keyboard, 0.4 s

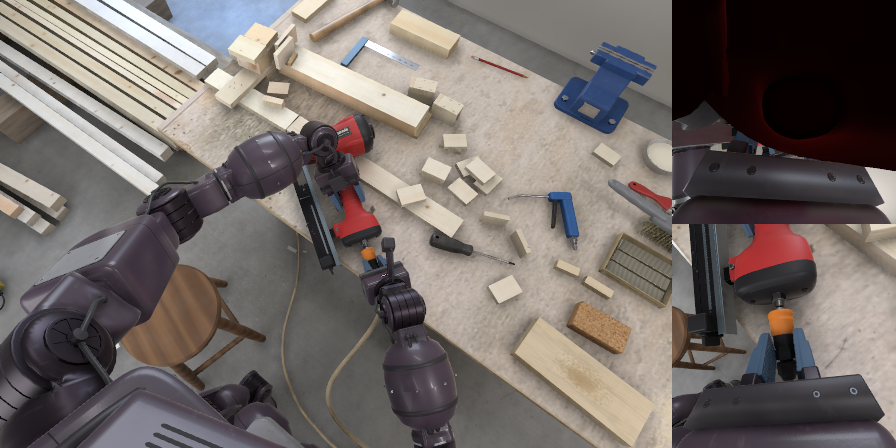R 69 881 267, -24 68 70, 95 0 32, 24. L 15 874 438, 40 80 -45, 92 -33 23, 49. Camera 916, -2 92 39, 100 2 0

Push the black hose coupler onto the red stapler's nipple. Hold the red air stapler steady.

R> a5 r1 w13 x24 L> d2 s4 x10
